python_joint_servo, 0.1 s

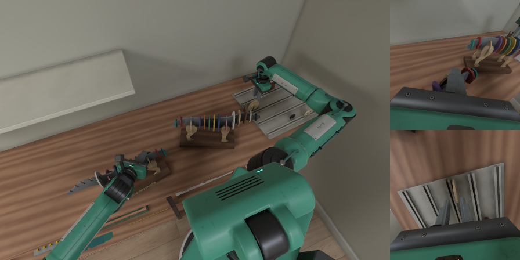R joints 108 113 -107 95 -97 91 -74, 292 -755 137, 0 1 -100, 83 -55 -1, 22. L joints 79 31 -92 116 -137 27 -141, 536 -109 213, 33 -85 -42, -93 -36 1, 0. Torso joints 634. Base. Camera 102 73 994, 34 -43 -83, -82 -57 -4
right.servo_j([1.884, 1.966, -1.862, 1.651, -1.685, 1.581, -1.284])
right.gripper.move(0.022)
left.servo_j([1.371, 0.533, -1.604, 2.019, -2.390, 0.474, -2.453])
left.gripper.move(0.000)
torso.move(0.634)
base.move(0.000, 0.000, 0.000)

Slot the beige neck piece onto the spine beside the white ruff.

right.servo_j([1.883, 1.964, -1.893, 1.595, -1.688, 1.539, -1.355])
left.servo_j([1.373, 0.532, -1.608, 2.018, -2.386, 0.474, -2.455])
